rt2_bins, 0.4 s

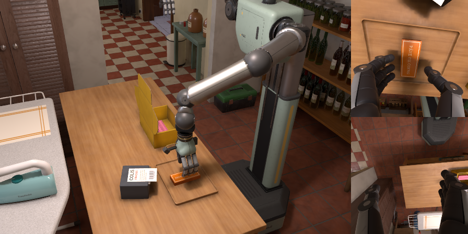R 381 -520 471, 0 0 -100, 0 100 0, 126, tips 0 -75 145, 23 74 147, 0 74 147, -23 74 147. L 629 365 76, -1 -1 -100, 4 -100 1, 63, tips 0 41 145, 23 -40 146, 0 -39 147, -23 -39 147. Base. Camera 1057 1325 998, -31 -78 -54, -93 37 0

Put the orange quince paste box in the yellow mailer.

0 128 128 128 128 128 128 0 128 128 128 128 128 128 128 128 128 128 128 128 125 128 97 128 128 126 126 128 128 128 128 128 128 128 128 128 128 128 128 128 128 128
